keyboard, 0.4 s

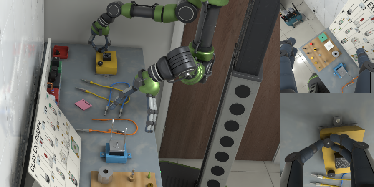R -61 1218 1944, 4 100 0, 100 -4 7, 12, tips 0 -15 143, 12 14 145, -12 14 145. L 78 916 1086, -34 83 -44, -79 0 61, 126, tips 0 75 145, 12 -74 147, -12 -74 147. Base. Camera 1281, 7 60 80, 99 -12 0

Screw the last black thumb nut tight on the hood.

R> r4 q5 x12 thumb 0 -33 24 index 0 28 17 middle 0 28 18
